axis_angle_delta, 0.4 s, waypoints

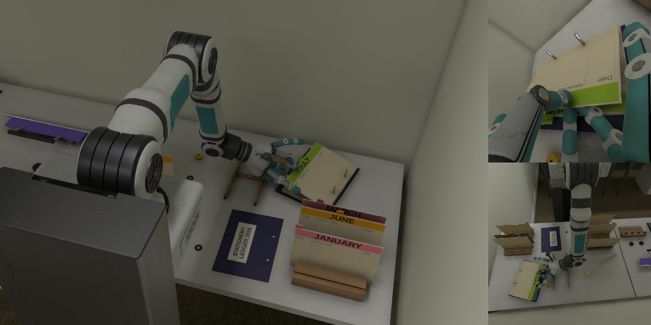R 620 -223 48, 18 -91 -37, 5 39 -92, 7, tips 0 -8 145, 93 -30 144, 8 10 147, -7 11 148, -90 -29 145. Base. Camera -487 -351 1135, 70 18 -69, 27 -96 2

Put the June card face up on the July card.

position: 0.7 3.8 3.2; rotation: 0.44 -0.59 -0.67 1.9; gripper: 1.7; thumb: 0.0 -0.8 0.1; index: 1.9 -0.6 -1.4; middle: 0.1 0.3 0.0; ring: -0.2 0.3 -0.1; little: -2.1 -0.7 -1.4
base: 0.0 0.0 0.0
